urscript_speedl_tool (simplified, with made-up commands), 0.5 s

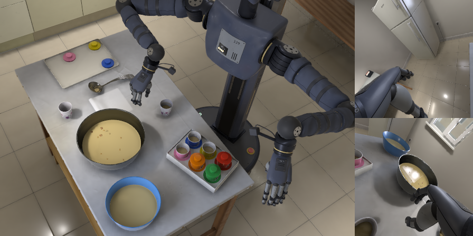R -48 1397 1126, 0 100 0, -59 0 -81, 41, tips 15 19 125, 24 75 126, 6 75 126, -10 41 66, -21 39 60. L 387 1186 612, 0 100 0, 17 0 98, 96, tips 15 12 123, 21 -106 124, 4 -106 125, -13 -107 122, -28 -104 102. Base. Camera 1522, 6 80 59, 100 -8 0

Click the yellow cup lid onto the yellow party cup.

right: speedl(in_tool([-0.228, -0.074, 0.000, 0.00, 0.00, 0.34]), a=5)
right: rq_move(144)
right: set_thumb([0.000, 0.000, 0.000])
right: set_index([0.000, 0.000, 0.000])
right: set_middle([0.000, 0.000, 0.000])
right: set_ring([0.000, 0.000, 0.000])
right: set_little([0.000, 0.000, 0.000])
left: speedl(in_tool([0.000, 0.000, 0.000, 0.00, 0.00, 0.00]), a=5)
left: rq_move(0)
left: set_thumb([0.000, 0.000, 0.000])
left: set_index([0.000, 0.000, 0.000])
left: set_middle([0.000, 0.000, 0.000])
left: set_ring([0.000, 0.000, 0.000])
left: set_little([0.000, 0.000, 0.000])
set_base([0.000, 0.000, 0.000])
